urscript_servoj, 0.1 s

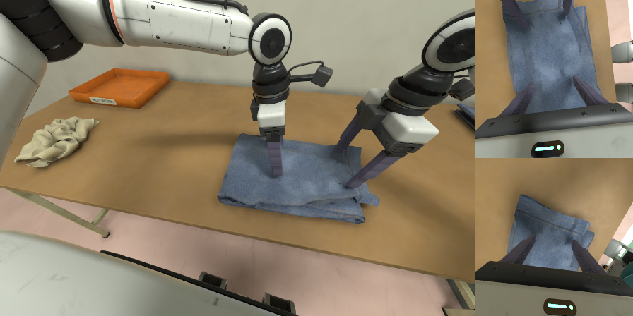R joints 90 41 -73 101 93 -104 139, 465 -179 877, 3 5 -100, -98 -19 -4, 96. L joints 115 19 -107 94 117 -67 -19, 457 -10 875, 4 -25 -97, -100 -6 -2, 100. Torso joints 217. Base. Head 15 48. Camera 146 21 1184, 65 17 -74, 26 -97 0
servoj([1.5668, 0.7147, -1.2664, 1.7599, 1.6193, -1.8111, 2.4272]) # right
rq_move(64) # right
servoj([2.0141, 0.3360, -1.8690, 1.6327, 2.0452, -1.1666, -0.3324]) # left
rq_move(55) # left
set_torso([0.217])
set_base([0.000, 0.000, 0.0000])
set_head([0.2622, 0.8365])

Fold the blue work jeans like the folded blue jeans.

servoj([1.6255, 0.6875, -1.3740, 1.7291, 1.6489, -1.7810, 2.5431]) # right
servoj([1.9977, 0.3336, -1.8751, 1.6322, 2.0399, -1.1638, -0.3369]) # left
set_torso([0.215])
set_base([0.000, 0.000, 0.0001])
set_head([0.2600, 0.8364])
